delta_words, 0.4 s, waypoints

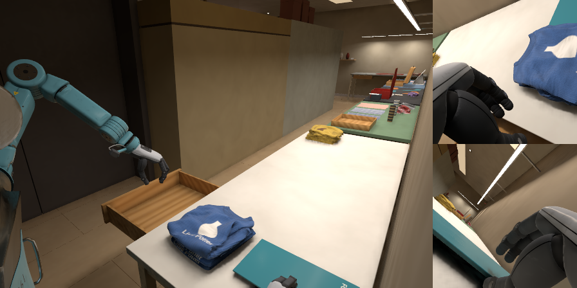R 165 579 459, 50 64 58, 42 -77 49, 32, tips 15 23 124, 21 70 125, 4 70 125. L -228 419 787, 1 100 0, -96 1 -29, 34, tips 15 -22 124, 21 -72 125, 4 -72 125. Base. Camera 1413, 0 34 94, 100 1 0

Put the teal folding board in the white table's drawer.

R right 17 away 21 close 1t500500500i500500500m500500500 Lt500500500i500500500m500500500 B500500500
